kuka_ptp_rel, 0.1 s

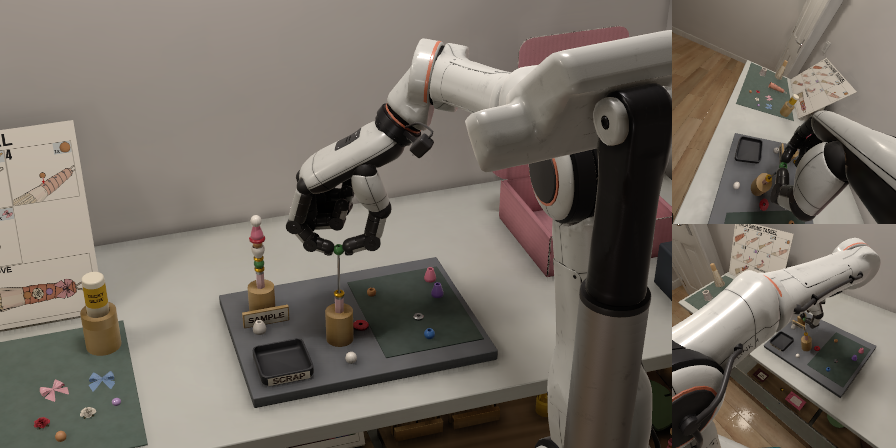R joints 19 7 99 16 80 -101, 576 -29 166, -7 6 -100, 67 74 0, 1, tips 25 50 154, 26 81 157, 9 62 100, -14 58 90, -30 57 81. Torso joints 402. Camera -509 717 1016, 70 -48 -52, -58 -82 -3

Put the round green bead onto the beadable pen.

PTP_REL {A1 0.01, A2 0.34, A3 1.04, A4 0.86, A5 -1.33, A6 -0.50}
GRIP(0.3)
